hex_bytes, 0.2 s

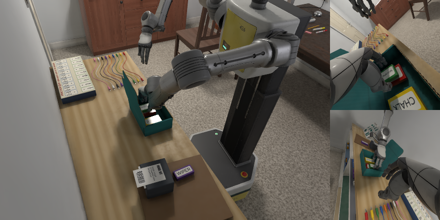R -85 732 1179, -5 97 -26, -17 -26 -95, 45, tips 14 20 134, 25 81 136, 7 81 135, -11 44 72. L -70 848 926, -9 100 -4, 42 0 -91, 62, tips 13 -14 133, 25 -92 135, 6 -92 135, -11 -45 68. Base. Camera 911, 2 69 72, 100 -3 0

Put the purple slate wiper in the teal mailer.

8008008008008008008F88008008008008008008008008008008008007D78145F98008008006D480080080080080E80080081580080080D80A800800800
